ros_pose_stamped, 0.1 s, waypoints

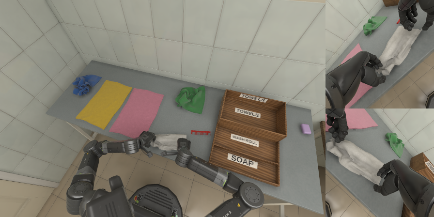R 445 -100 47, 1 0 -100, 97 25 1, 30, tips 15 25 124, 21 69 126, 4 70 125, -12 68 122, -28 71 109. L 419 92 46, 3 0 -100, -98 22 -3, 29, tips 15 -26 125, 21 -70 125, 4 -70 125, -12 -68 121, -27 -71 109. Base. Camera 140 -170 1010, 48 24 -84, 35 -94 -7
right_pose: {position: {x: 0.4450, y: -0.0995, z: 0.0465}, orientation: {x: 0.611, y: 0.792, z: 0.005, w: 0.004}}
right_gripper: {position: 0.0300}
right_thumb: {thumb_x: 0.0150, thumb_y: 0.0246, thumb_z: 0.1245}
right_index: {index_x: 0.0207, index_y: 0.0690, index_z: 0.1256}
right_middle: {middle_x: 0.0043, middle_y: 0.0703, middle_z: 0.1251}
right_ring: {ring_x: -0.0125, ring_y: 0.0684, ring_z: 0.1217}
right_little: {little_x: -0.0276, little_y: 0.0709, little_z: 0.1093}
left_pose: {position: {x: 0.4189, y: 0.0923, z: 0.0464}, orientation: {x: -0.625, y: 0.780, z: -0.011, w: 0.011}}
left_gripper: {position: 0.0291}
left_thumb: {thumb_x: 0.0153, thumb_y: -0.0256, thumb_z: 0.1245}
left_index: {index_x: 0.0213, index_y: -0.0695, index_z: 0.1251}
left_middle: {middle_x: 0.0038, middle_y: -0.0700, middle_z: 0.1251}
left_ring: {ring_x: -0.0122, ring_y: -0.0680, ring_z: 0.1214}
left_little: {little_x: -0.0273, little_y: -0.0706, little_z: 0.1091}
base: {forward: 0.0000, left: 0.0000, turn_left: 0.000}

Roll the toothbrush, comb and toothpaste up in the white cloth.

right_pose: {position: {x: 0.4449, y: -0.0998, z: 0.0389}, orientation: {x: 0.608, y: 0.794, z: 0.006, w: 0.006}}
right_gripper: {position: 0.0221}
right_thumb: {thumb_x: 0.0157, thumb_y: 0.0287, thumb_z: 0.1238}
right_index: {index_x: 0.0207, index_y: 0.0659, index_z: 0.1251}
right_middle: {middle_x: 0.0042, middle_y: 0.0682, middle_z: 0.1251}
right_ring: {ring_x: -0.0125, ring_y: 0.0687, ring_z: 0.1217}
right_little: {little_x: -0.0276, little_y: 0.0701, little_z: 0.1093}
left_pose: {position: {x: 0.4191, y: 0.0923, z: 0.0381}, orientation: {x: -0.623, y: 0.782, z: -0.010, w: 0.011}}
left_gripper: {position: 0.0235}
left_thumb: {thumb_x: 0.0152, thumb_y: -0.0288, thumb_z: 0.1240}
left_index: {index_x: 0.0213, index_y: -0.0677, index_z: 0.1251}
left_middle: {middle_x: 0.0037, middle_y: -0.0683, middle_z: 0.1251}
left_ring: {ring_x: -0.0122, ring_y: -0.0682, ring_z: 0.1214}
left_little: {little_x: -0.0273, little_y: -0.0705, little_z: 0.1090}
base: {forward: -0.0001, left: 0.0006, turn_left: 0.000}
